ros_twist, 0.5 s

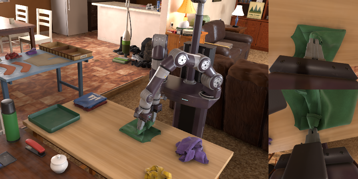R 305 -65 876, 0 0 -100, -10 -99 0, 3. L 436 -72 877, 0 -15 -99, -11 -98 15, 3. Base. Camera 1550 655 1711, -75 -53 -40, -59 80 5

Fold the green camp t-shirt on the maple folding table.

right_twist: {linear: {x: 0.004, y: 0.032, z: -0.049}, angular: {x: 0.00, y: 0.00, z: 0.00}}
right_gripper: {position: 0.000}
left_twist: {linear: {x: 0.003, y: 0.031, z: -0.049}, angular: {x: -0.10, y: 0.00, z: 0.01}}
left_gripper: {position: 0.000}
cmd_vel: {linear: {x: 0.000, y: 0.000}, angular: {z: 0.000}}
